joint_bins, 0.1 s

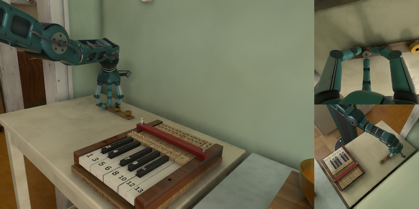R joints -70 60 29 25 -56 139, 257 610 20, 0 0 -100, 23 -97 0, 31, tips 0 -24 152, 21 12 152, -21 12 152. Torso joints 643. Base. Camera 513 -300 358, -6 94 -33, 99 8 6

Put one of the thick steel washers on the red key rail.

128 128 128 128 128 128 52 128 130 127 126 127 128 130 127 128 128 128 128 128
